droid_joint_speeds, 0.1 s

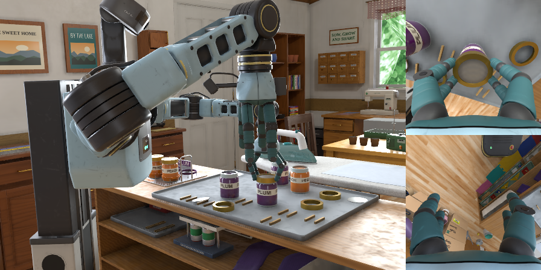R joints 130 76 -98 114 -68 113 132, 368 -332 315, 0 0 -100, 0 100 0, 112, tips 19 -66 131, 19 66 131, -19 66 131, -19 -66 131. L joints 82 63 -84 104 86 -89 -158, 471 287 107, 0 0 -100, 95 -33 0, 55, tips 19 35 130, 19 -37 131, -19 -37 131, -19 35 131. Torso joints 700. Base. Camera 284 -1063 445, -2 99 -14, 100 1 -4

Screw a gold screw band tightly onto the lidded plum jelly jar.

[0.00, 0.01, 0.00, 0.00, 0.00, 0.00, -0.01, 0.00, 0.000, 0.000, 0.000, 0.000, 0.000, 0.000, 0.000, 0.000, 0.000, 0.000, 0.000, 0.000, 0.00, 0.00, 0.00, 0.01, 0.00, 0.00, 0.01, 0.48, 0.000, 0.020, 0.001, 0.000, -0.028, 0.001, 0.000, -0.028, 0.001, 0.000, 0.021, 0.000, 0.000, 0.000, 0.000, 0.00]
